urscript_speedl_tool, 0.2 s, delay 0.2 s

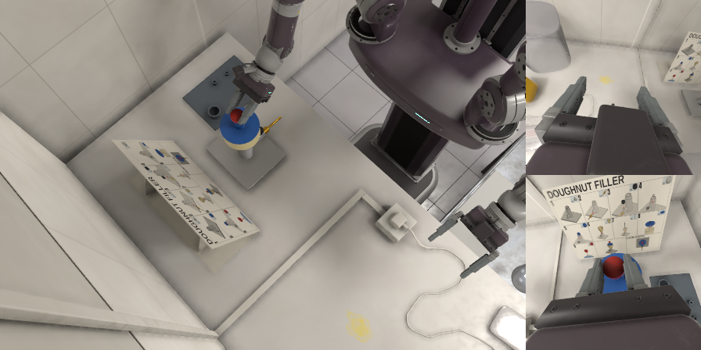R -123 1214 590, -51 66 -54, -73 0 69, 36. L 377 1156 197, -68 53 -50, -59 0 80, 94. Base. Camera 1506, -4 95 32, 100 4 0

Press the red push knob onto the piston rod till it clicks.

speedl(in_tool([0.000, -0.001, -0.002, 0.00, 0.00, 0.00]), a=5) # right
rq_move(183) # right
speedl(in_tool([-0.001, -0.001, -0.001, 0.00, 0.00, 0.00]), a=5) # left
rq_move(0) # left
set_base([0.000, 0.000, 0.00])
